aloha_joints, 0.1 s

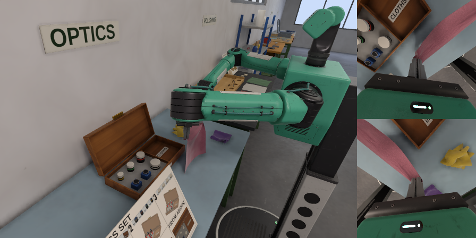R joints 92 19 -108 103 -93 73 -150, 518 -12 221, 1 1 -100, 81 -59 1, 1. L joints 96 41 -114 113 -94 69 -163, 518 179 220, 0 -1 -100, -81 -59 0, 2. Torso joints 774. Base. Camera 155 1039 829, 38 -79 -48, -88 -46 6
[1.682, 0.723, -1.993, 1.970, -1.634, 1.208, -2.846, 0.02, 1.601, 0.338, -1.877, 1.804, -1.629, 1.266, -2.611, 0.01, 0.774, 0.000, 0.000, 0.000]

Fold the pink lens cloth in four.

[1.707, 0.729, -1.975, 1.976, -1.601, 1.235, -2.855, 0.01, 1.626, 0.345, -1.857, 1.812, -1.599, 1.289, -2.619, 0.00, 0.776, 0.000, 0.000, 0.000]
